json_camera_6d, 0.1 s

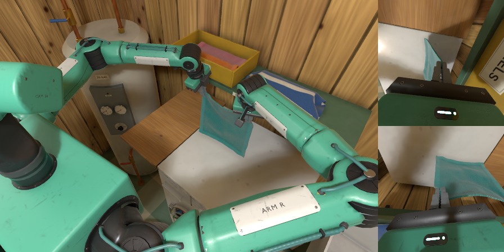R 231 -25 838, 19 42 89, -93 -22 30, 3. L 62 -148 943, 27 47 84, 60 -76 23, 3. Base. Camera 899, -3 -66 -75
{"right": {"position": [0.231, -0.025, 0.838], "rotation": [-0.321, 0.880, -0.349, -0.929, -0.221, 0.298], "gripper": 0.003}, "left": {"position": [0.062, -0.148, 0.943], "rotation": [-0.752, -0.440, 0.491, 0.600, -0.764, 0.235], "gripper": 0.003}, "base": [0.000, 0.000, 0.000]}

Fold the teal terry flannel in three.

{"right": {"position": [0.231, -0.025, 0.838], "rotation": [-0.319, 0.881, -0.350, -0.929, -0.218, 0.298], "gripper": 0.000}, "left": {"position": [0.062, -0.148, 0.942], "rotation": [-0.752, -0.439, 0.492, 0.600, -0.765, 0.234], "gripper": 0.005}, "base": [0.000, 0.000, 0.000]}
